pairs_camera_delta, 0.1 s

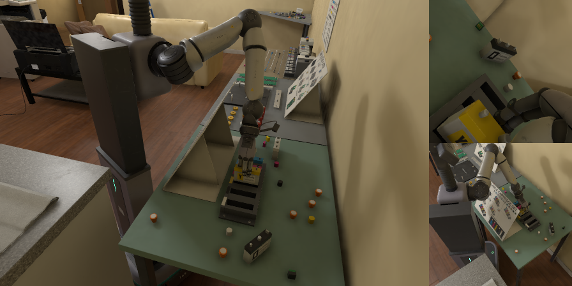R 110 91 867, -3 84 55, -24 52 -82, 17, tips 13 24 104, 19 53 105, 5 53 106, -9 36 47. Base. Camera 1465, 2 -83 -56

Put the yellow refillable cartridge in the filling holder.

position x=-1 y=+2 z=+0 rotation rx=-0.4 ry=-0.2 rz=+0.2 grip=-15 thumb thumb_x=+1 thumb_y=+19 thumb_z=-6 index index_x=+0 index_y=-8 index_z=-3 middle middle_x=+0 middle_y=-11 middle_z=-4 ring ring_x=+0 ring_y=+0 ring_z=+0 | base forward=+0 left=+0 turn_left=+0.0
